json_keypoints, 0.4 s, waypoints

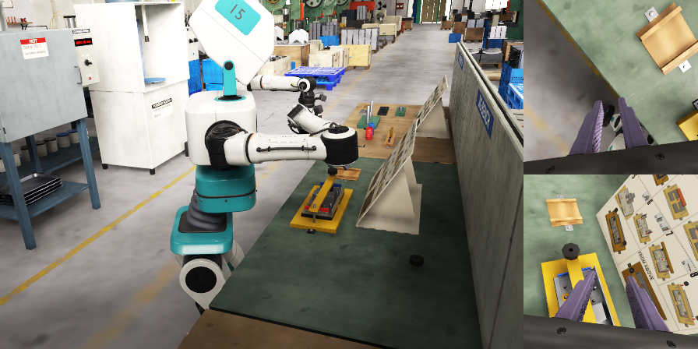R 428 12 157, 57 31 -76, 62 -77 15, 52. L 378 373 117, 0 0 -100, 58 -81 0, 26. Base. Camera 82 -1355 668, 5 93 -36, 100 -7 -3
{"right": {"points": [358.6, -25.5, 247.9, 405.2, 40.2, 151.9, 450.0, -15.6, 162.7]}, "left": {"points": [377.8, 372.9, 236.5, 390.9, 353.8, 116.5, 364.1, 391.2, 116.5]}, "base": [0.0, 0.0, 0.000]}

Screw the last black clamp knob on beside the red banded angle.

{"right": {"points": [376.3, -154.6, 260.5, 394.5, -111.4, 144.3, 456.0, -143.7, 164.4]}, "left": {"points": [377.6, 372.3, 236.9, 390.8, 353.4, 116.9, 364.0, 390.9, 116.9]}, "base": [0.1, 0.0, 0.000]}
